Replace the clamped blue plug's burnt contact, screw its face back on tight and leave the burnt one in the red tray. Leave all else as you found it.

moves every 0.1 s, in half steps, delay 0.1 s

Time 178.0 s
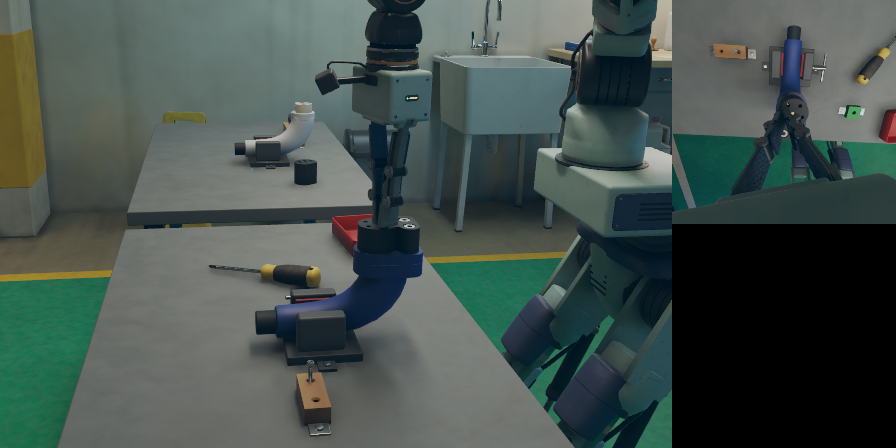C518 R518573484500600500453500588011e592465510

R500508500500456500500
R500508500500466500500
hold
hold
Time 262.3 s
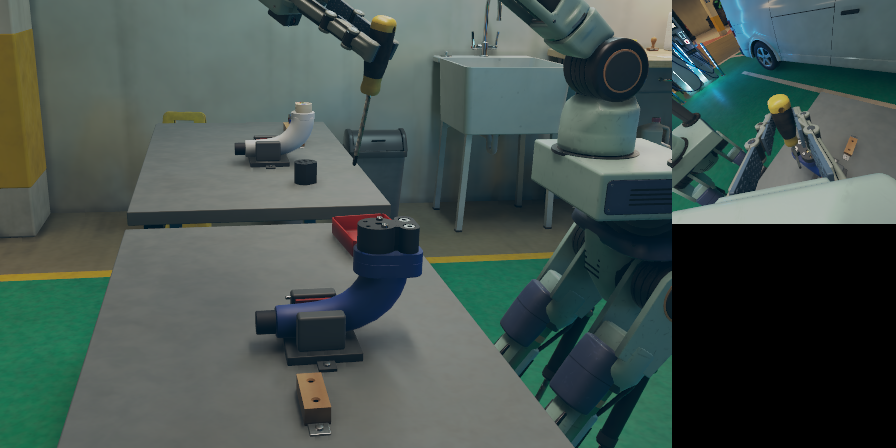C518 R513520498573541446440500420032e544483565

R504528484490504488500
hold
R500504500
hold
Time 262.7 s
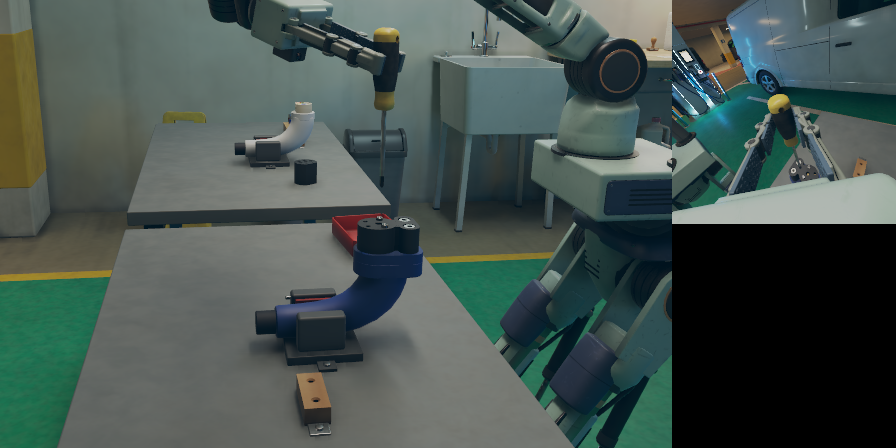C518 R514524493576527441438500421032e540488568

hold
hold
hold
R498520500500494498500
R496538500498488498500
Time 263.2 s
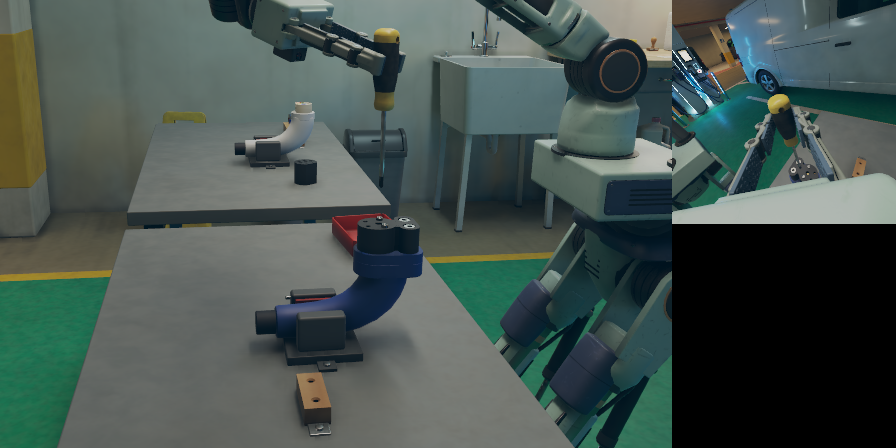C518 R514525493576527440438500421032e540487568

R496532500
R500510500500498500500
hold
hold
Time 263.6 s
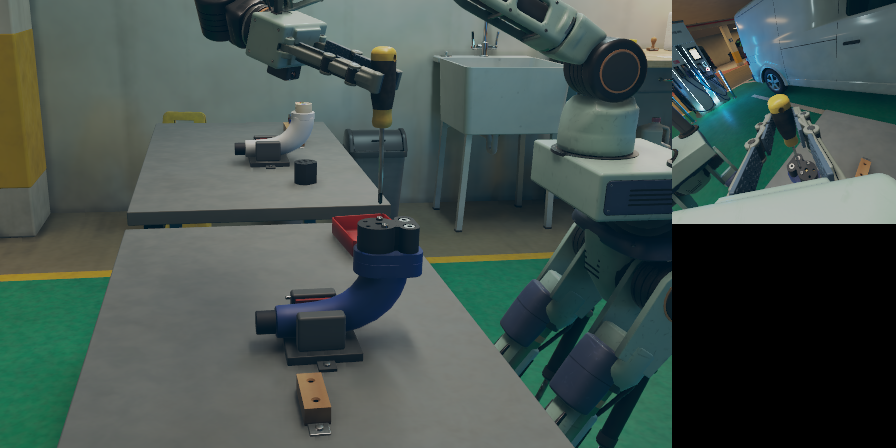C518 R514530494579526444442500418032e537493566

hold
R500500500
R500502500
R498514502500498500500
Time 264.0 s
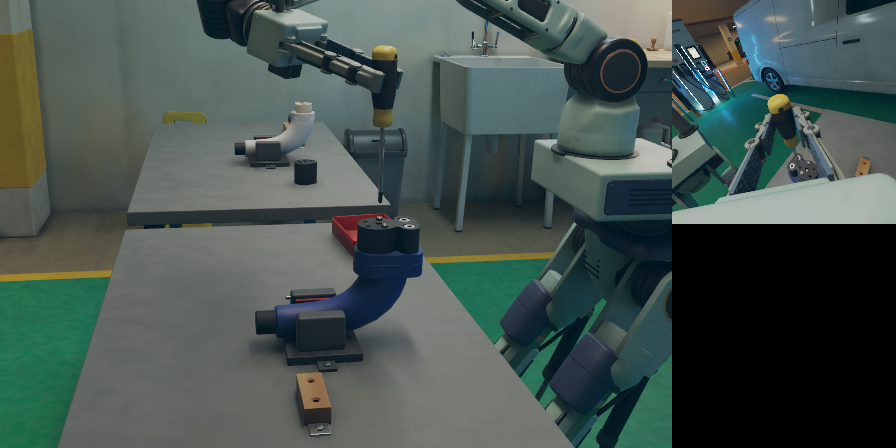C518 R514530493579526444442500418032e537493566

R496524502500496500500
R498522500
R502514500
R504508500
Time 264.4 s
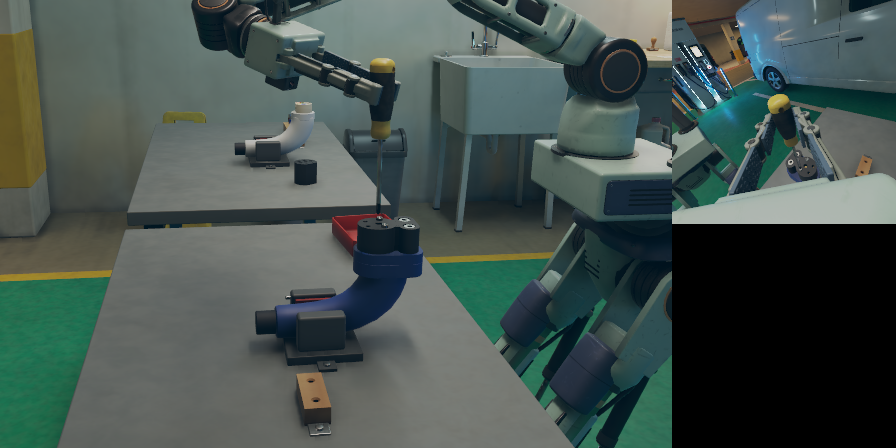C518 R513534494580526446444500417032e536496565

R502508500
R502508500500502502500
R500510500500504502500
R500516500502506502500
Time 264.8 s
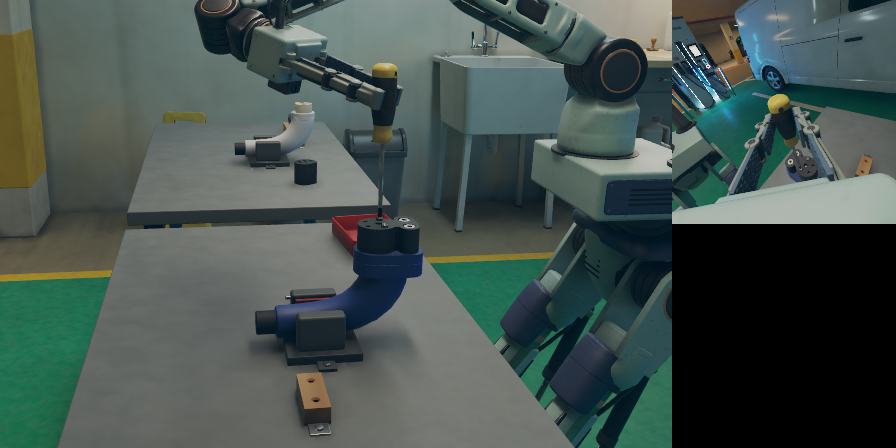C518 R514535494579526445443499418032e536495565

R498522500504510502500
R498522500504520502500e516462530
R498520500504530502500
R498520502504536502500
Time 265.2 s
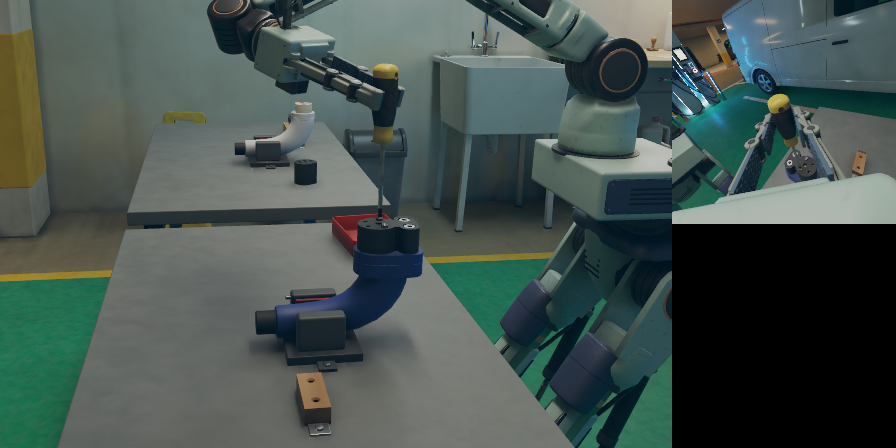C518 R514536494573526436434498425032e538490569

R500520502506536502500
R498520502506536502500
R498518502508536502500
R498518504508536502500
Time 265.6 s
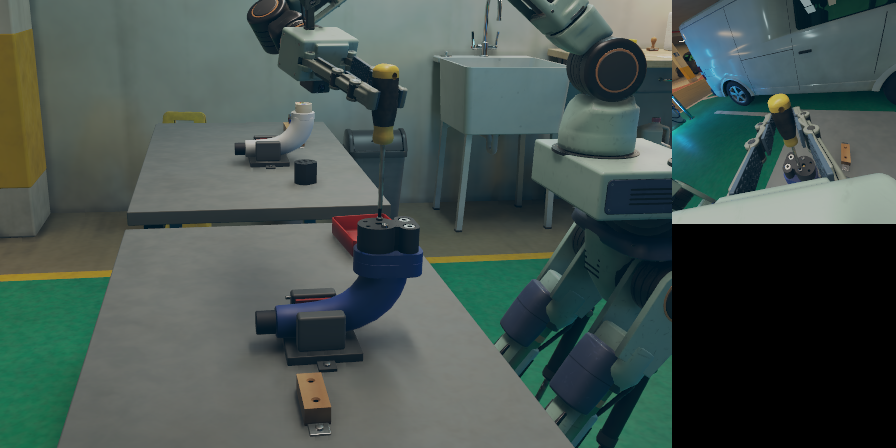C518 R515536494553525419417498445032e547477577

R498518504508536502500
R498518504506536500500
R498518504508536500500
R498518502508536500500
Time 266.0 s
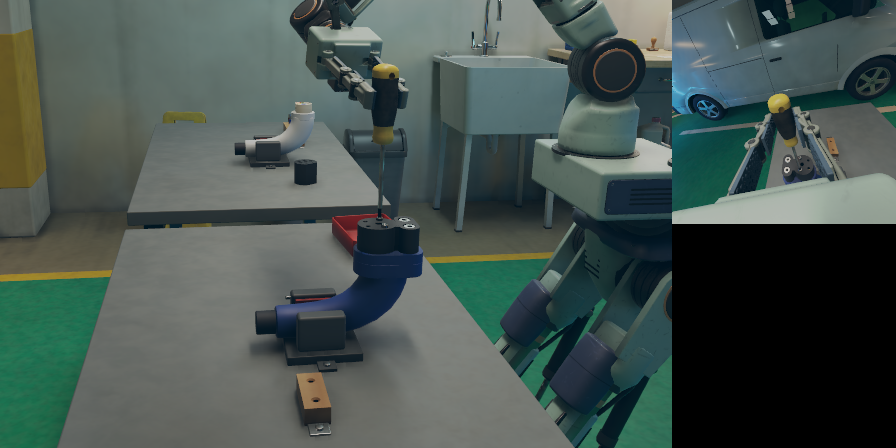C518 R516536494530525408405498468032e558466581

R498518502508538500500
R498518502508538500500
R500516502508538500500
R500516502508538500500
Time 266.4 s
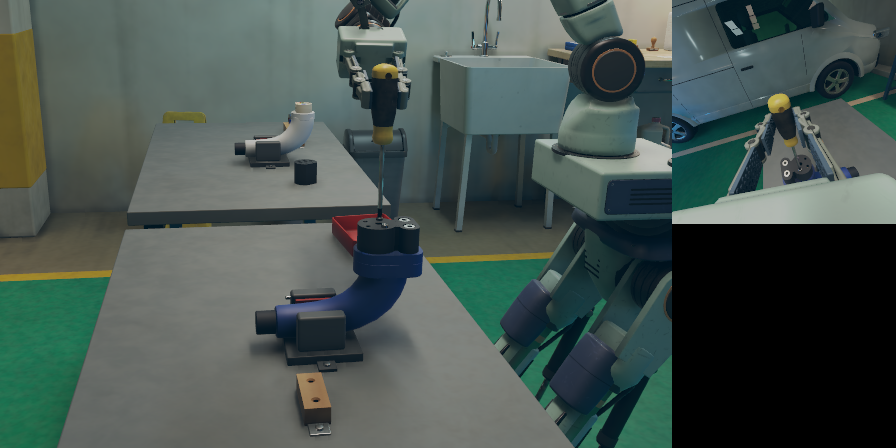C518 R516536494506525403400499494032e569458582

R498516504506534498500
R496512504506514498500
R496504504504496498500
R496494502
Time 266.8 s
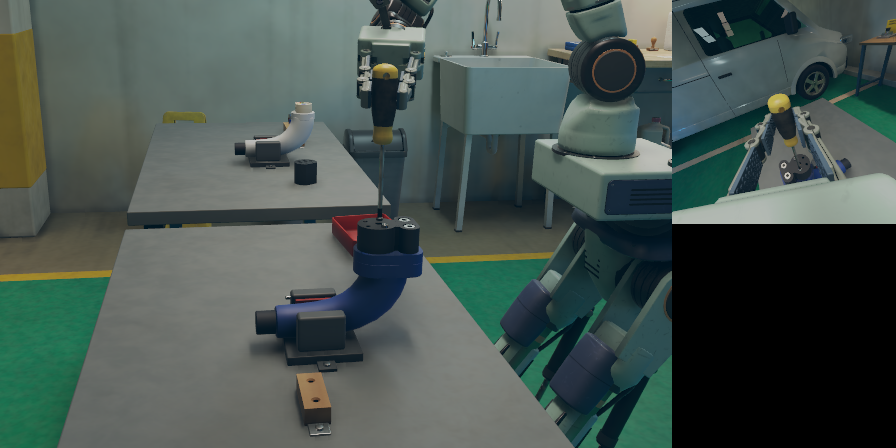C518 R517536494491525404400499509032e578454582

R498484502502496500500
R500472496502486502500
R498470488500472502500
R496482480498456500500
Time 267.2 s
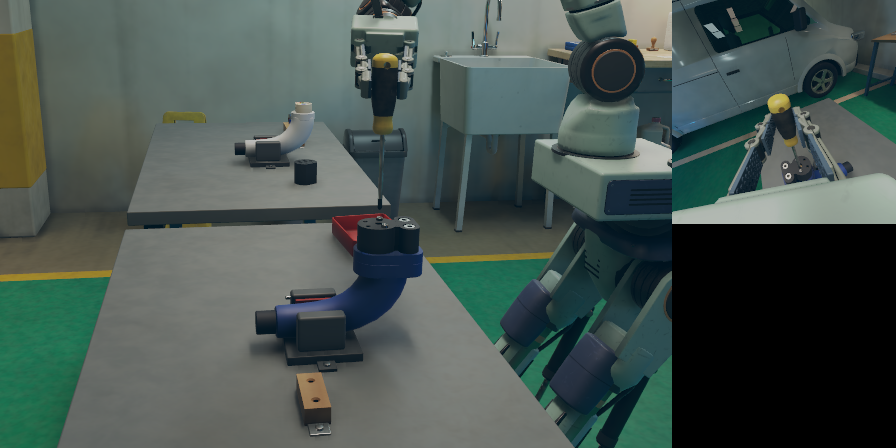C518 R516532494500527404400499500032e578454582

R498494478498446500500
R498500476498440500500
R500500476498440500500
R498500480500450500500
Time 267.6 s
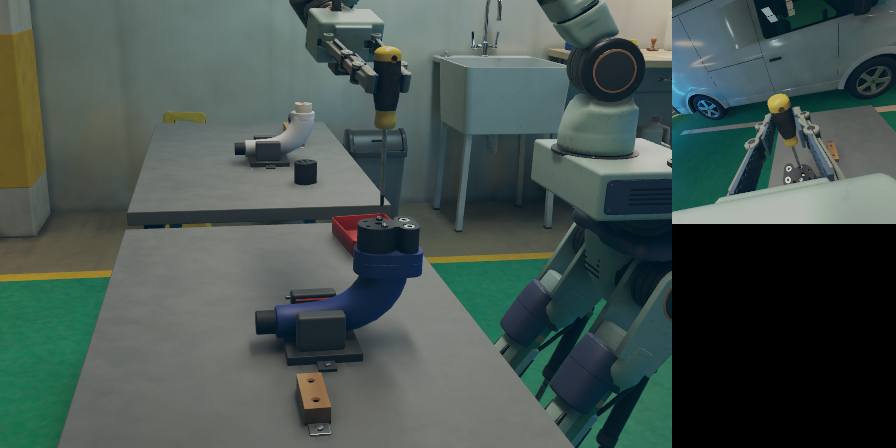C518 R516530489539527412409499459032e561464580

R498500484500462500500
R500498490498478500500
hold
hold
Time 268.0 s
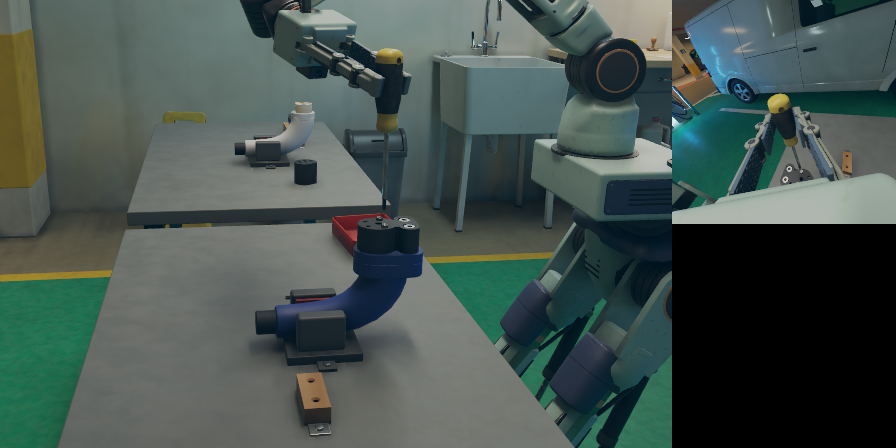C518 R516530486559527424421499438032e547477574

hold
hold
hold
hold
R500514502
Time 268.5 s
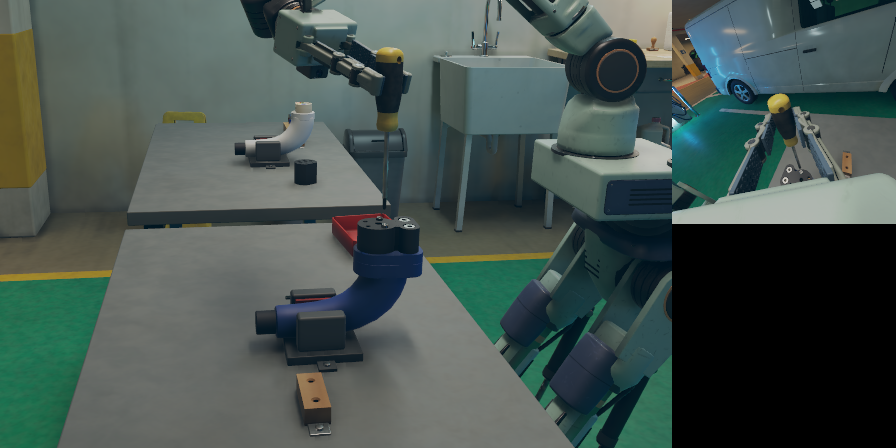C518 R516530487559526424421499439032e547477574

R498526502
R500522500
R502512498
R504508498
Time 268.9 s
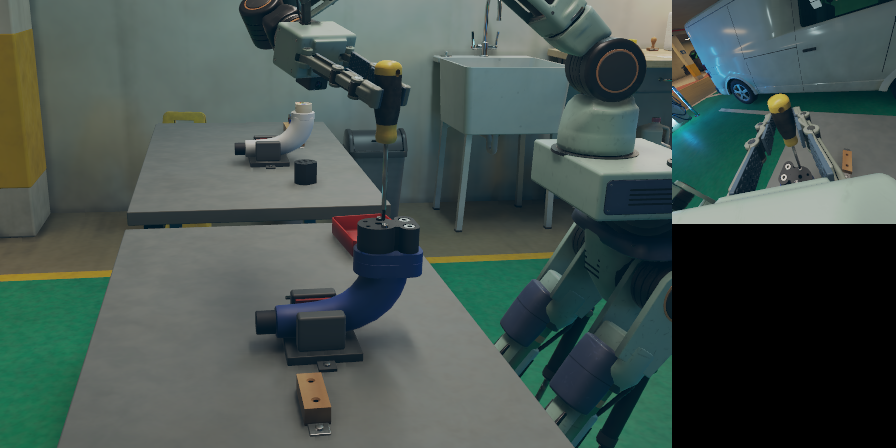C518 R516534487559526424421499439032e546479574

R502508498
R500508500500502500500
R500510500502504502500
R500514500502508502500
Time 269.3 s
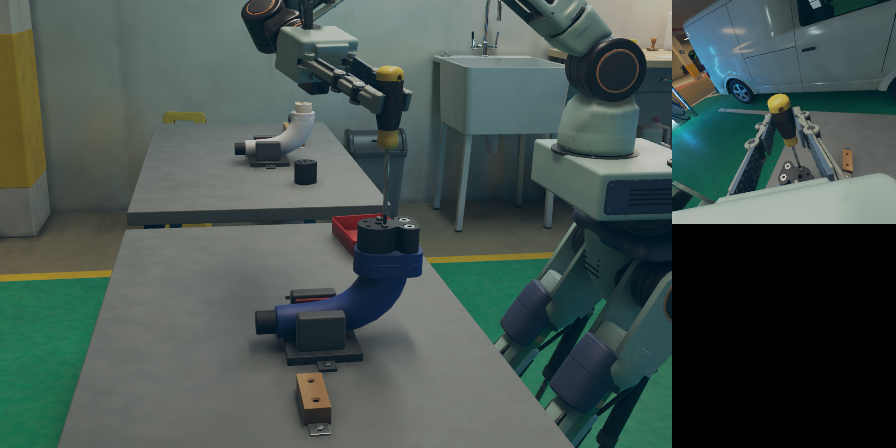C518 R516535486558526423420499440032e546479574

R500520502504510502500
R500518502504520502500
R500518502504530502500
R500518502506534500500
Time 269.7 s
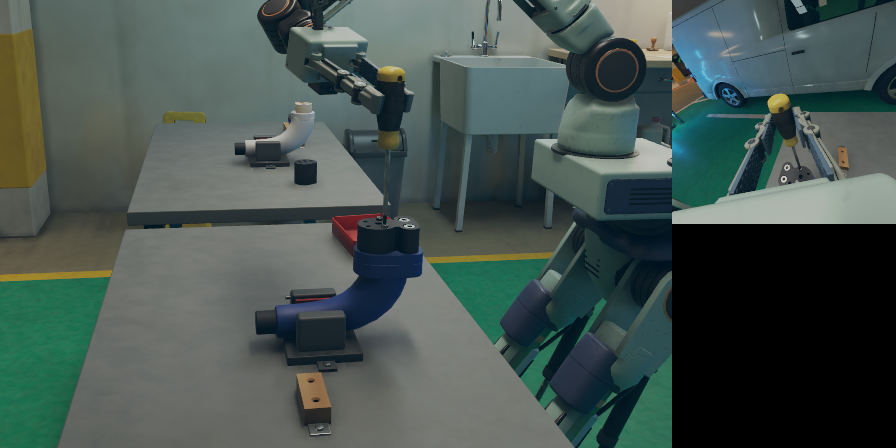C518 R517536486548526416414498449032e549474576

R498518502506534500500
R500518502506534500500
R500518502506536500500
R500518502508536500500
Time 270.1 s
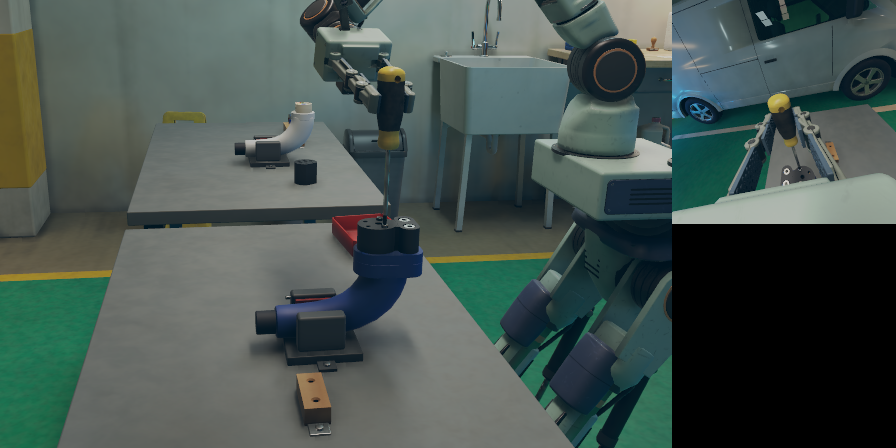C518 R517536487527525407404498472032e559465580

R498516502508538498500
R498516502506538498500
R498516502506540498500
R500516502506538498500
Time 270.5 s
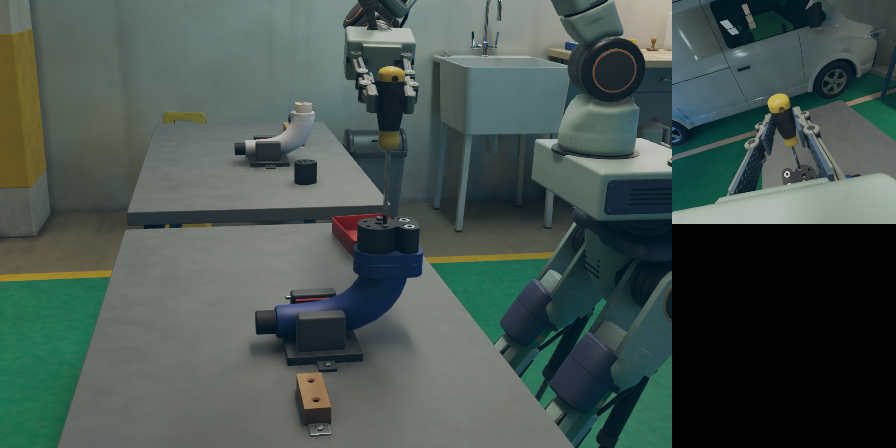C518 R518536487503526403400498497032e570458581

R500516502506536498500
R500516502506536498500
R500516500506538498500
R500516500506538496500
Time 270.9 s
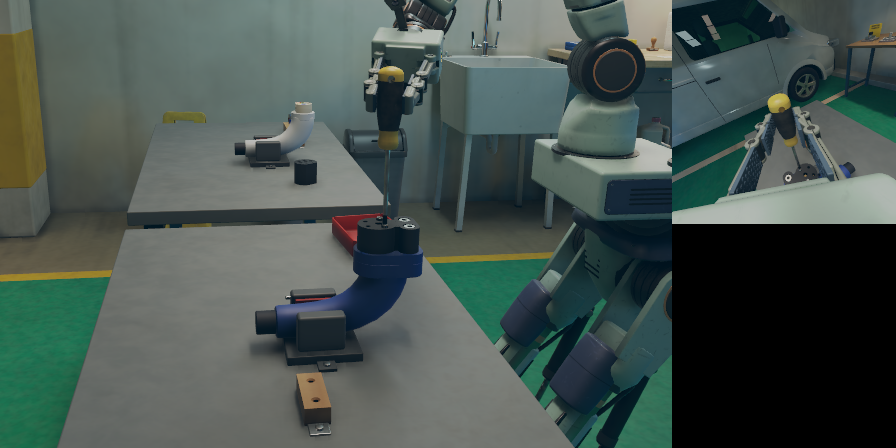C518 R519536486478525406403498523032e582452580

R500516502506534496500
R498510504504516496500
R496504504502498498500
R496494502
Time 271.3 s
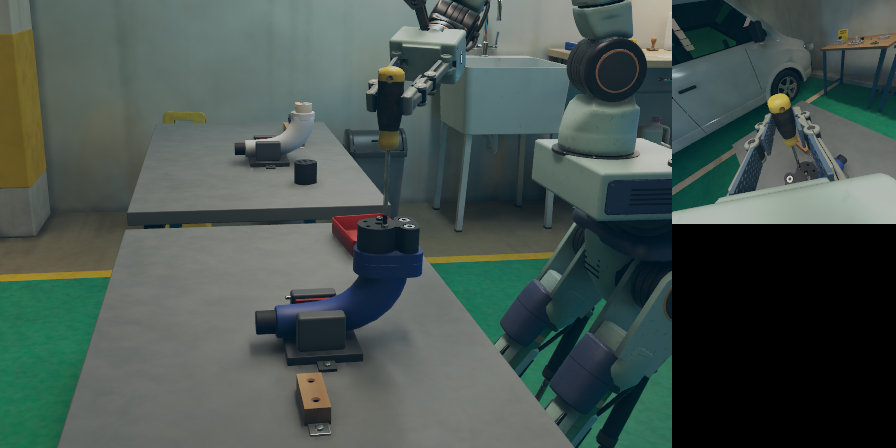C518 R519536486465526410407499536032e590449578

R498480502500498500500
R500458500
R498450502500500502500
R500468500
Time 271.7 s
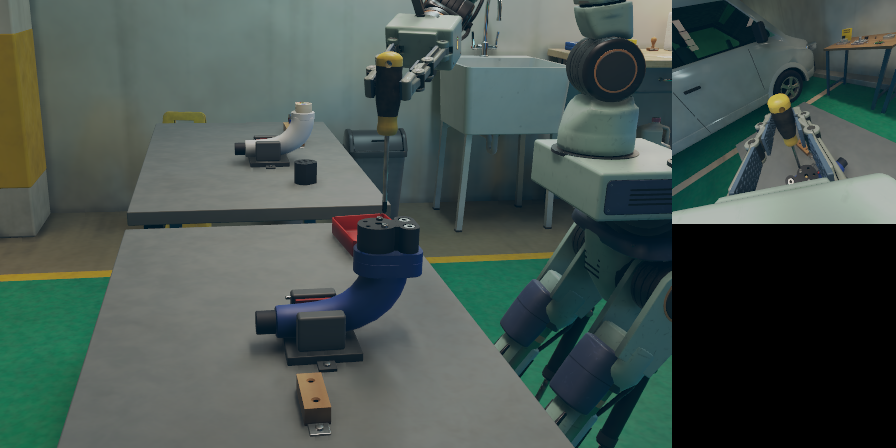C518 R518530487466527410406499535032e594448579

hold
hold
R500500500
hold
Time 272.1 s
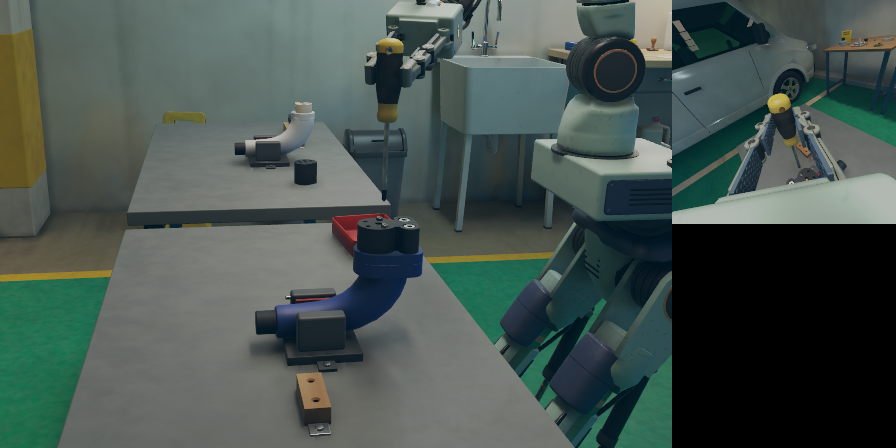C518 R518528487466527410406499535032e597448579

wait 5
R500500498
hold
hold
hold
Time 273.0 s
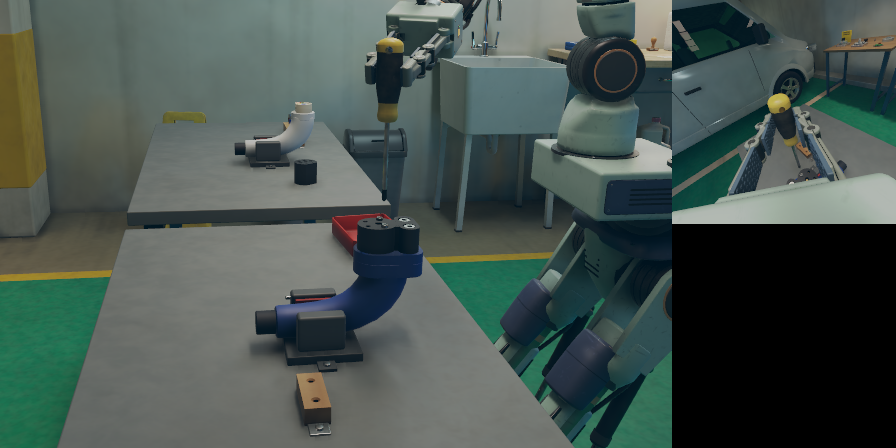C518 R518528486466527410406499535032e597448579

B503502500
B513507500
B526514499
B539520499
B547524499
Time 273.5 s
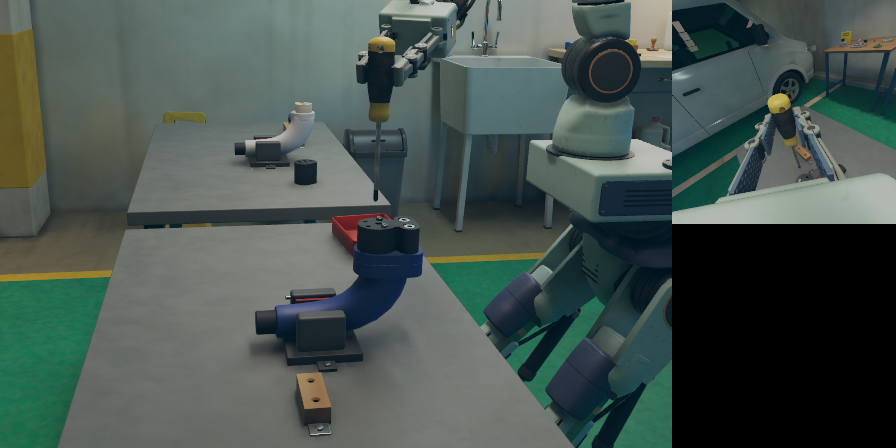C518 R514527483466526410406499535032e593448575

B551526499
B551526499
B546523499
B537519499
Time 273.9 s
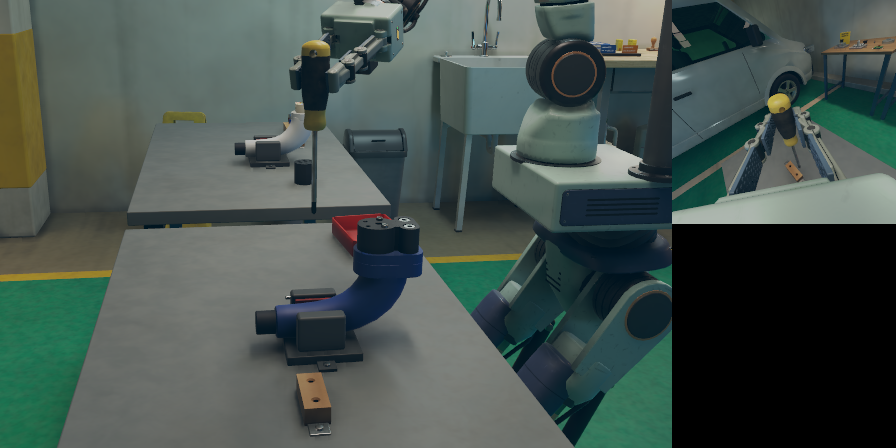C518 R494528469466527410406499535032e573448561

B525513499
B511506500
hold
hold
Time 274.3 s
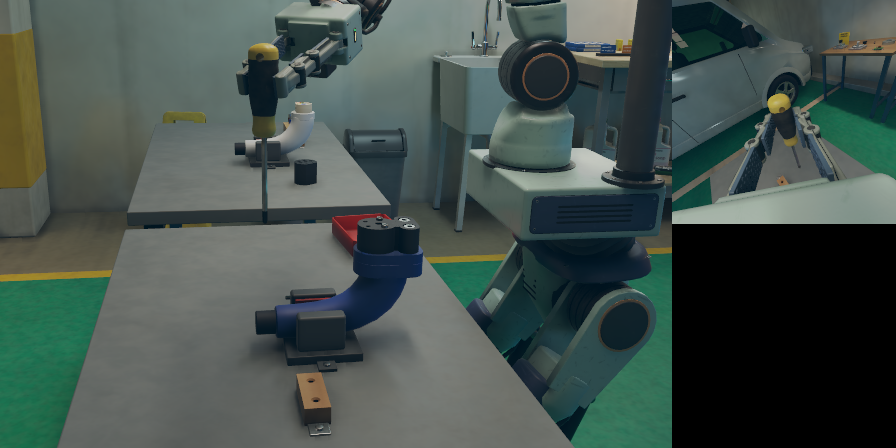C518 R482528461466527410406499535032e562448553

hold
hold
hold
R492488516506486498500
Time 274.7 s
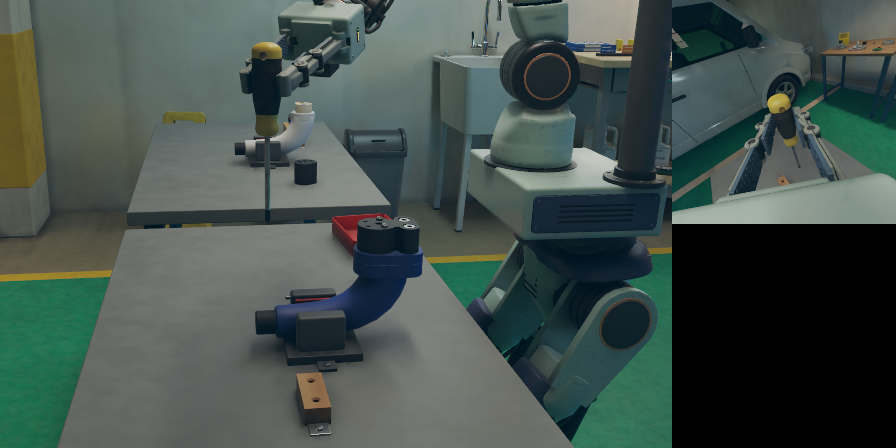C518 R483528462466527410406499535032e563448554

R485478534514470498500
R477482552522456498500
R475490558526450498500
R473502565532444497500
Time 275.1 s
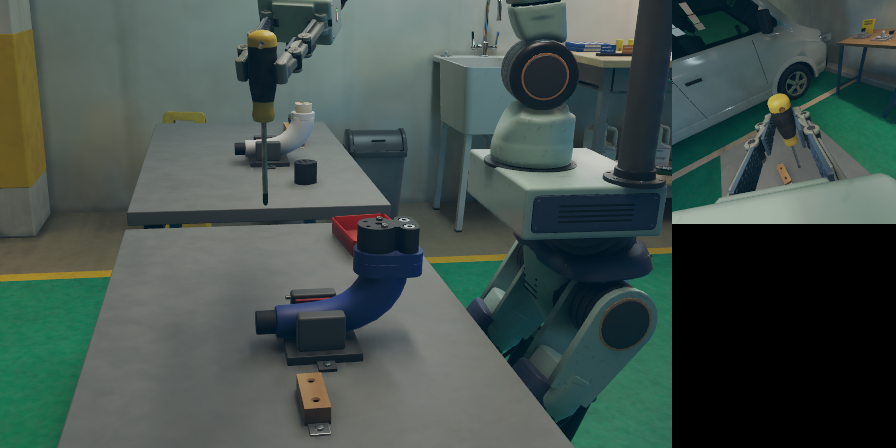C518 R481524468484536408401497516032e559448556

R473514569536436501500
R471526571536432505500
R471532571534432509500
R473532569534430515500
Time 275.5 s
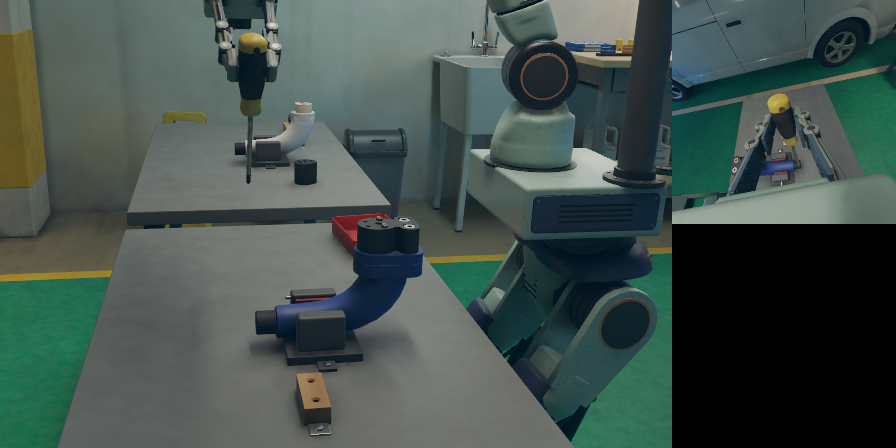C518 R475526482523559422405498470032e538456557

R471530569530430521500
R471530569526430525500
R471530569523432528500
R471530569521430532500
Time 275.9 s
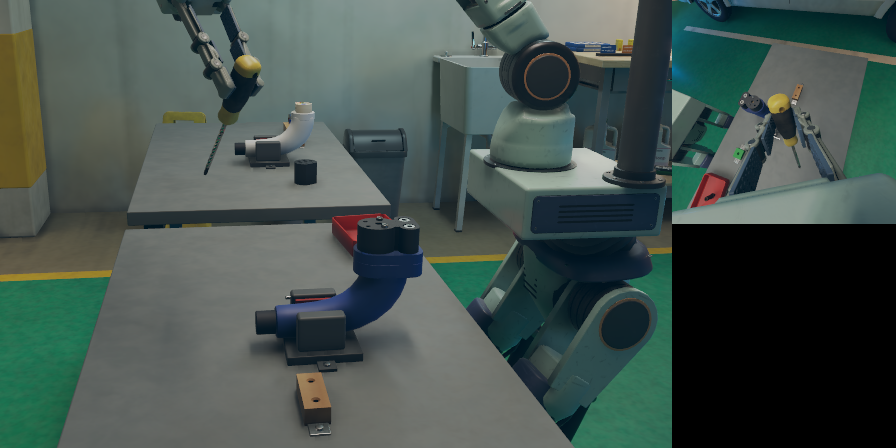C518 R468533498544578457432498427032e520469553

R469528569519428534500
R469528567515430536500
R469528567511430536500
R469526569505430538500
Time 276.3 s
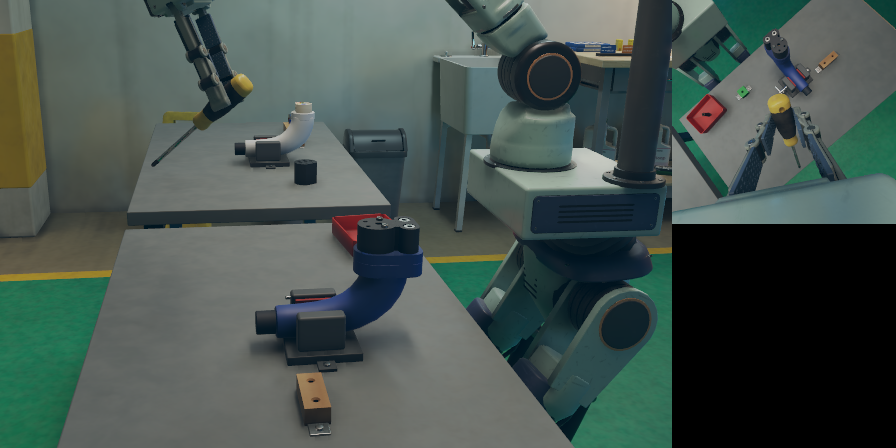C518 R461539513537593490477498403032e518471549

R467526567499430538500
R467526567493430536500
R467526567489432534500
R467526569485430530500
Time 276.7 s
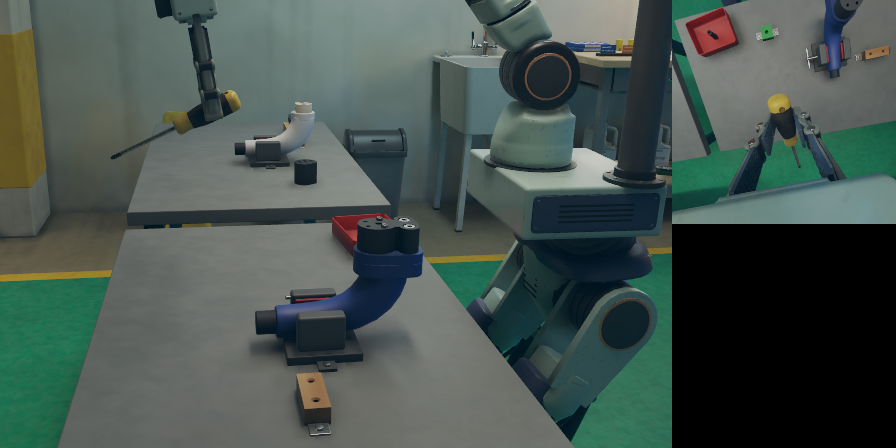C518 R454545527511599502529499404032e528463554

R467526569484428524500
R465528569486426518500
R465530571488426512500
R467532573490422508500
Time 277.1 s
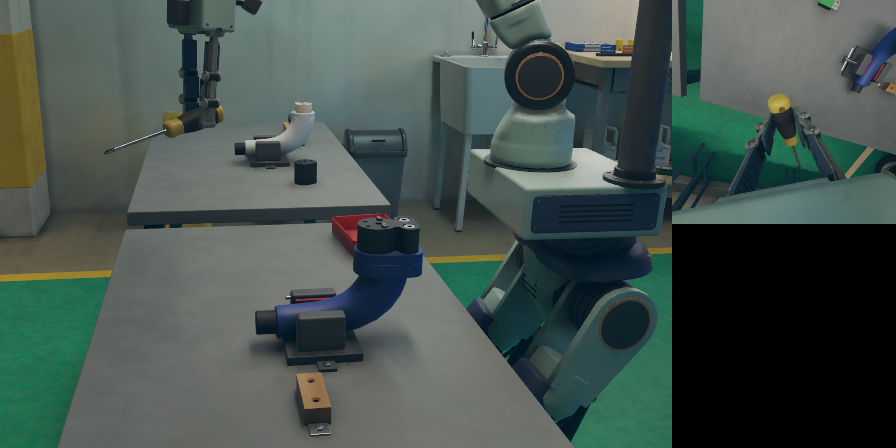C518 R446551542494599492574499433032e533459565

R467532575492422506500
R467532573494424504500
R467532573494422502500
R469540569494422500500
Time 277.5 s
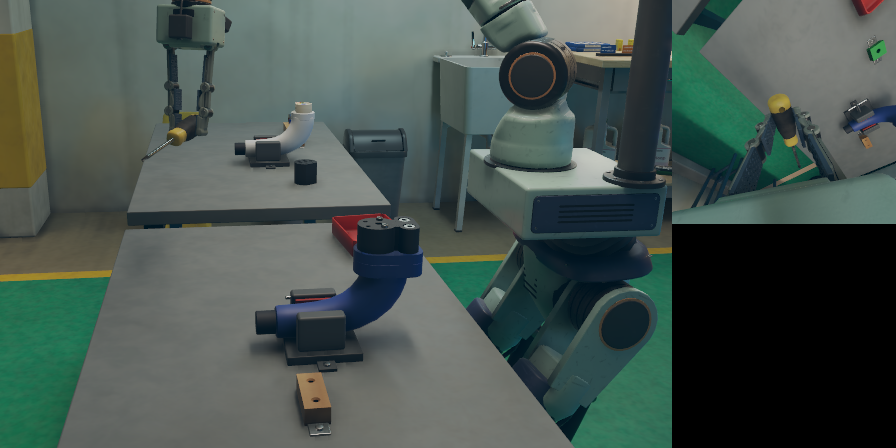C518 R439558558498598482599500485032e525468578

R471554563496422500500
R477574552498424500500
R481592542498422502500
R485606534500424502500
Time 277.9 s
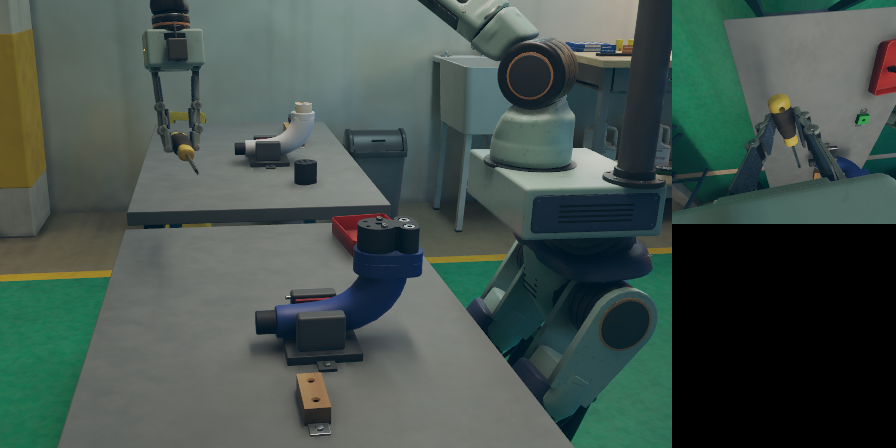C518 R433570572510598481591499542032e512485588

R487612530500426502500
R490604524500432500500
R492588522500442500500
R492568514502458502500
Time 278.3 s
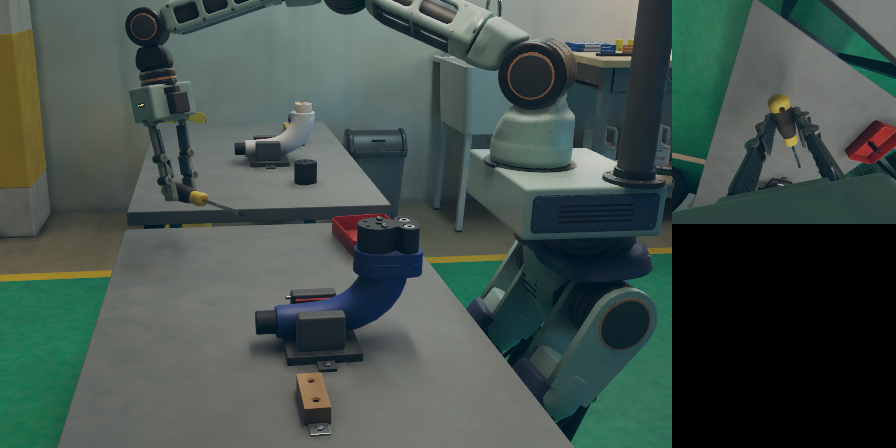C518 R430593579519597488555500583032e502504589

R494554510502474502500
R498542504500488502500
R500540500
R500538500
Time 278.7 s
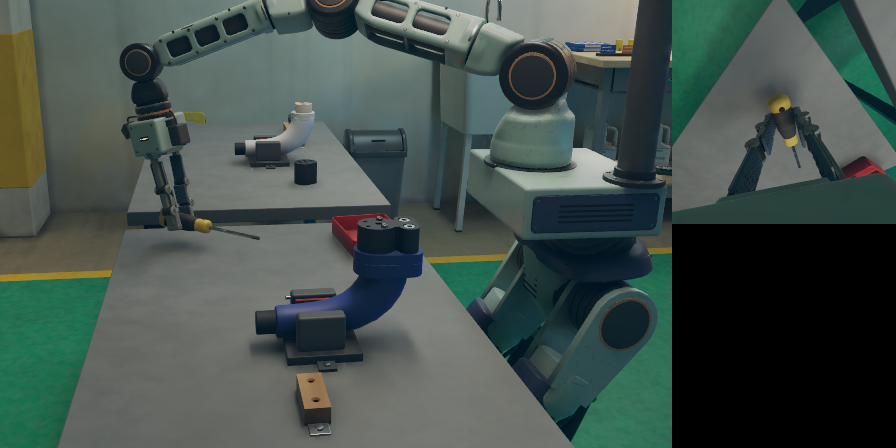C518 R429606581520598493535500594032e499513588

R500538500
R500528500
R502512500
hold
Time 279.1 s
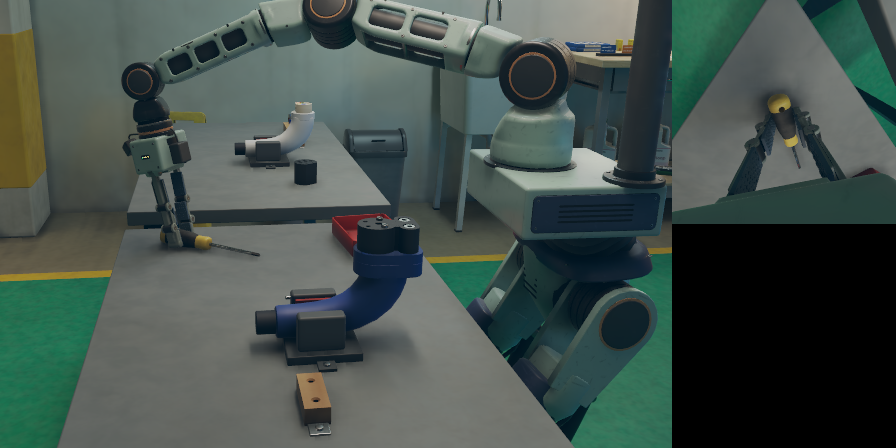C518 R428613581520598492535500594032e498517588

hold
R502504500
R502502500500500498524
hold
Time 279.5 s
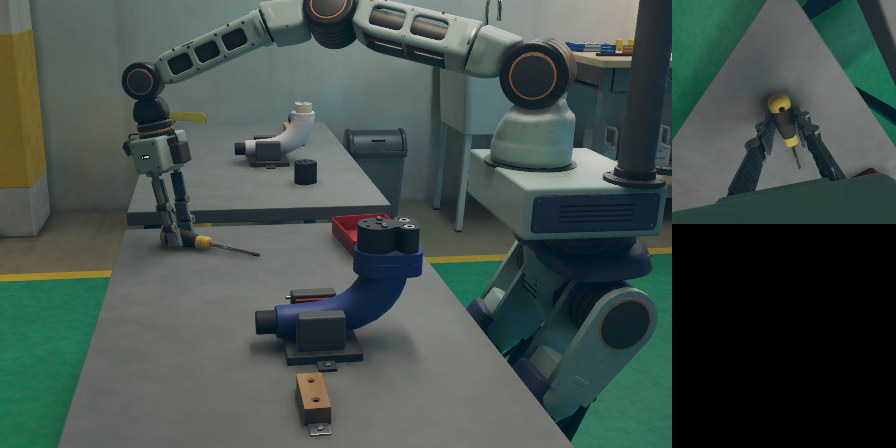C518 R429613581520598492535500594032e498517588

hold
R500498500
hold
hold
